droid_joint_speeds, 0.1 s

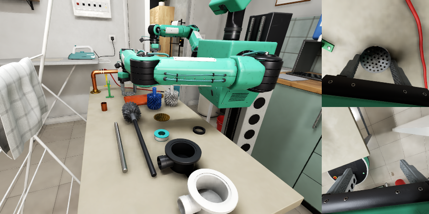R joints 26 113 -13 127 -65 89 -151, 355 -456 972, 0 0 -100, 0 -100 0, 110. L joints 90 -5 -89 77 -91 91 -154, 540 -171 832, 1 0 -100, -83 -56 -1, 69. Torso joints 474. Camera 511 723 1139, -17 -89 -41, -99 17 3

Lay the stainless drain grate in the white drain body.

[0.00, 0.00, 0.00, 0.00, 0.00, 0.00, 0.00, 0.00, 0.00, 0.00, 0.00, 0.00, 0.00, 0.00, 0.00, 0.44, 0.000]
